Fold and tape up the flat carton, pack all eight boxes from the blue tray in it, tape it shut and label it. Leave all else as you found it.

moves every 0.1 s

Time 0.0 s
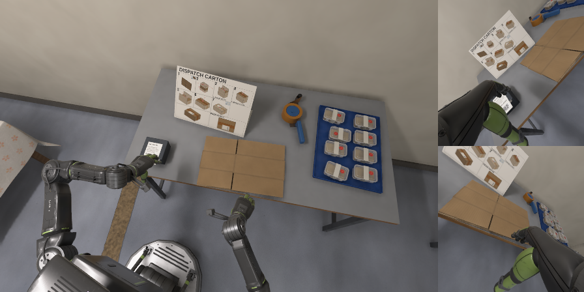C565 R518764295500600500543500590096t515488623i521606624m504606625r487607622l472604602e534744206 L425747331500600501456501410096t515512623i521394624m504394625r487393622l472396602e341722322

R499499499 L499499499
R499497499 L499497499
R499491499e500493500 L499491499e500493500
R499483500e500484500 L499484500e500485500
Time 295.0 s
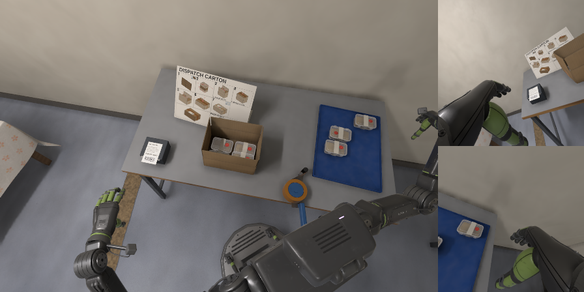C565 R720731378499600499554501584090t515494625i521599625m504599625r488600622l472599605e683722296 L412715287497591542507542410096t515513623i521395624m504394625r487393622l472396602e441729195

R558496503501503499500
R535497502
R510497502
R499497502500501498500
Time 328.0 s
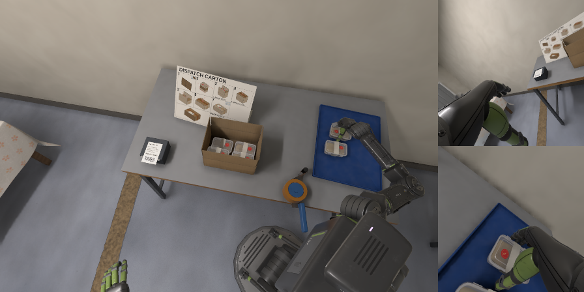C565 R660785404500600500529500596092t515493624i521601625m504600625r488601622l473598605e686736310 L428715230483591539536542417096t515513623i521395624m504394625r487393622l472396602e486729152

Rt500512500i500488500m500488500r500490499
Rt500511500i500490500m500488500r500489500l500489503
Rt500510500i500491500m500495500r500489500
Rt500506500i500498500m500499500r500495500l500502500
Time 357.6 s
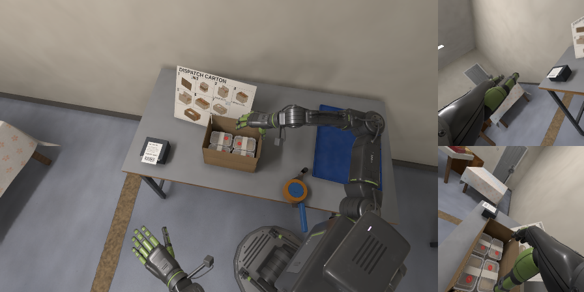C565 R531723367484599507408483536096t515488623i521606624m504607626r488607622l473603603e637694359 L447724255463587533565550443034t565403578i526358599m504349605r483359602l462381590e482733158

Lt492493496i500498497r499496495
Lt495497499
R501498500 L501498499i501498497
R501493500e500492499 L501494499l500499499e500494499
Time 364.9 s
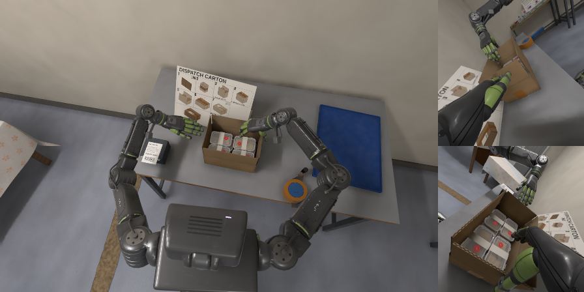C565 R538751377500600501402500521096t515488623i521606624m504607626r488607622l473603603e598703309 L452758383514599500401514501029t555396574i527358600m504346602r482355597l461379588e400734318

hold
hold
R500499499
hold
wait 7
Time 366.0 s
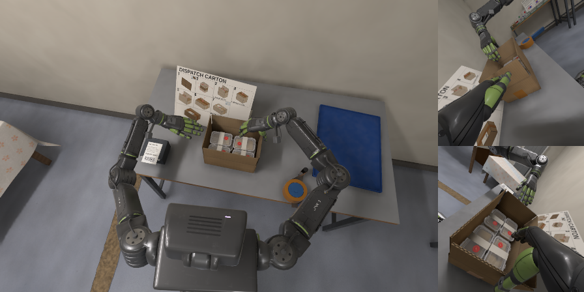C565 R538752377500600500402500521096t515488623i521606624m504607626r488607622l473603603e598703309 L452758383514599500401514500029t555396574i527358599m504346602r482355597l461379588e400734318

R493498500 L511499496500500501500
R486497501e490496509 L522500494500500502500l499498498
R480499503e487496511 L526500493501500504500
R476501504 L526500493501500507500m500499498
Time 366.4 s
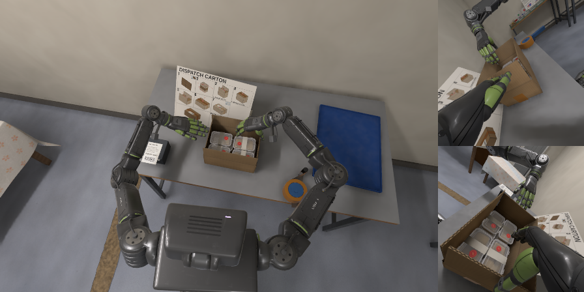C565 R533751378500600500402500521096t515486622i521606624m504607626r488607622l473603603e595702311 L459758381511599500401511500029t555396574i527358599m504347602r482355597l460377586e402734319

R474506504t500502501 L525503493500500509500l500500499
R475508504t499504501 L523507494500501511500m501500499
R480509503t499506502 L518513496500501513500m501500500
R486508502t499509503 L513517497500500513500
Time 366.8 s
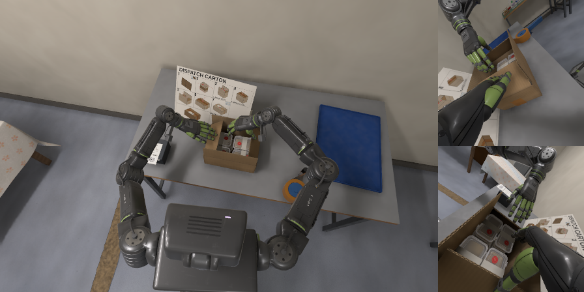C565 R523755380500600500402500521096t515482620i521606624m504607626r488607622l473603603e589703316 L468761379497600500400497500030t555396574i527358599m504344598r482355597l460377585e408734322

R488509501t499510504 L505521497500500509500m500501502
R489511501t499511504 L499522498499500505500
R488516501t499511504 L496517499m500504505
R488522501t500511503 L495509500i500499498m500505506
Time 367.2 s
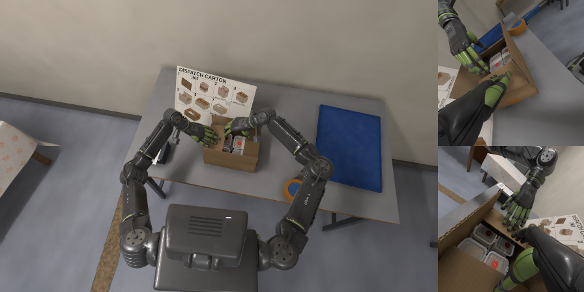C565 R519759381501600500402500521096t515485622i521606624m504607626r488607622l473603603e586706318 L470768379490599500401490500032t555396574i527357598m505341595r482355597l460377585e410735322

R491526501t500510503e491512505 L496505500500500502500m500505507
R494526500t500509503e494511502 Li499499498m500506508
R497517499 Li499498497m500507508
Li500500499m500506506
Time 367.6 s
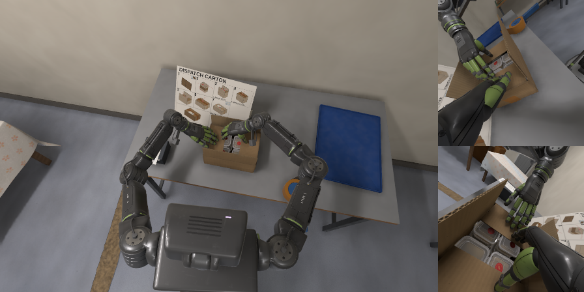C565 R517768382500600500402500521096t515490624i521606624m504606626r488607622l473603603e584709319 L469770379488599500401488500028t555396574i526359600m505347603r482355597l460377585e410735322

R499503498t500505501 Lm500501501
Li501500500
Rt500504500 Li501496495m499500500
Rt500503501m500502499 L499499499m499499499
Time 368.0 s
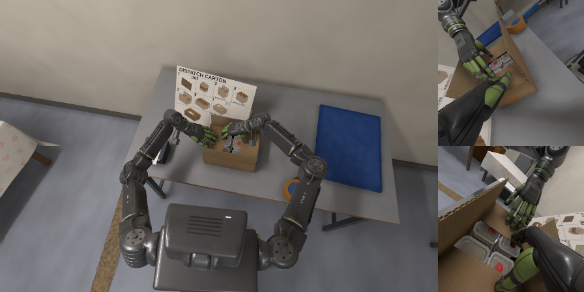C565 R516768382500600501402500521096t515491624i521606624m504605626r488607622l473603603e584709319 L469770379488599500401488500027t555396574i527361602m505348603r482355597l460377585e410735322

L498499499i500496495
Rt500502501
hold
Rt501501500m500502500
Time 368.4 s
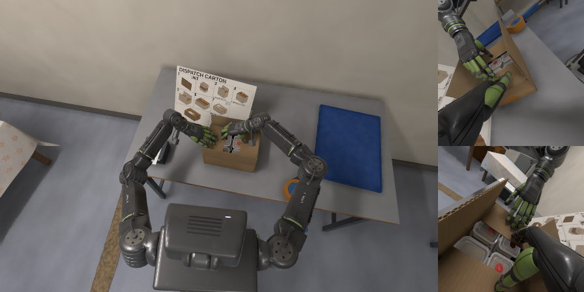C565 R516768382500600501402500521096t515490624i521606624m504606625r488607622l473603603e584709319 L468770379488599500401488500028t555396574i526360601m504347602r482355597l460377585e410735322

hold
Rt501500500
hold
Rt501500500
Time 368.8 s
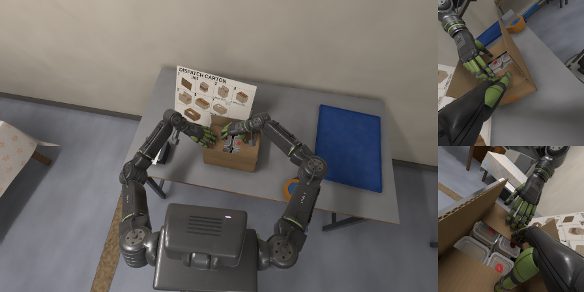C565 R516768382500600501402500521096t515489623i521606624m504606625r488607622l473603603e584710319 L469770379488599500401488500028t555396574i526360601m504347602r482355597l460377585e410735322

Rm500502501 L494493500500500498500
Rt501500500 L480477503500500491500
Rt501499500 L473465501501498487500
L480464492501493487500m501500500
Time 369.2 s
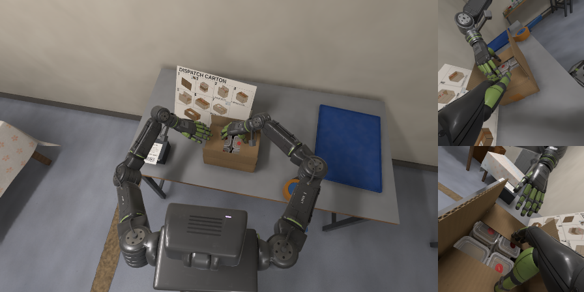C565 R516768382500600501402500521096t515489623i521606624m504606626r488607622l473603603e584710319 L461760380501600501400501498028t555396574i526359601m504347602r482355597l460377585e404734320

L495469480501487490500
L511474469501481492500
L522476461501477494500
Rm501502499 L525478458501475494500
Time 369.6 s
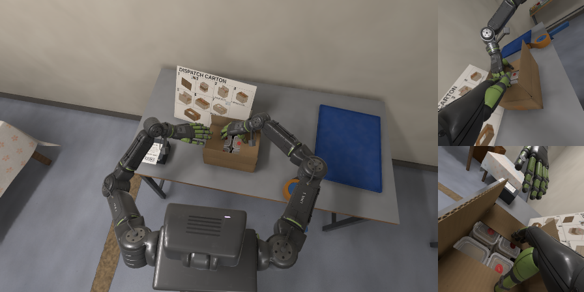C565 R516768382500600501402500521096t515489623i521606624m504607626r488607622l473603603e584710319 L467749366512599505406513469028t555396574i526359601m505347602r482355597l460377585e393738311

Rt501499499 L528484460502476494500
L534495465505476493500
L540505469507477492500
Rt501499500m500501500 L544511470508478491500
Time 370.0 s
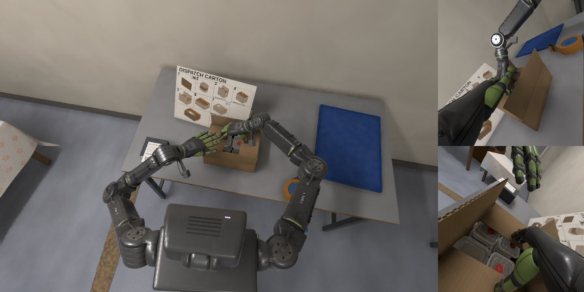C565 R516768382500600501402500521096t515488622i521606624m504607625r488607622l473603603e584710319 L482748352519596519425527440028t555396574i526359601m505347602r482355597l460377585e392745305

L545513472509477491500
Rt501501500 L546512473509477492500
L542512475509479492500
Rt502502500 L534515480509482493500
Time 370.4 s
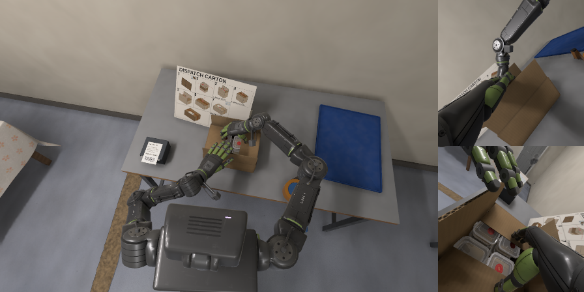C565 R516768382500600501402500521096t515488622i521606624m504608625r488607622l473603603e584710319 L500753341523590537452544424028t555396574i526359601m505347602r482355597l460377585e412762301

Rt502502501m500499500 L522519488508487495500
Rt502503501 L511522499506494498500
Rt502504501 L504522508504499499500e492504491
Rt502504501m500498501 L502517517
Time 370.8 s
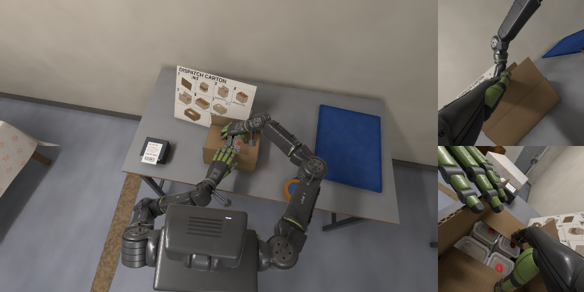C565 R516768382500600501402500521096t515490623i521606624m504608625r488607622l473603603e583710319 L506762342523586546461552424029t555396574i526357597m505347602r482355597l460377585e417769294

Rt502505501 L502514522498500501500
Rt502503500m500498501 L503515525494500502500i500504504l500501501
Rt501501500 L503519524491500503500i500502501l500501501
Rm500497501 L502525517488500504500i501504504
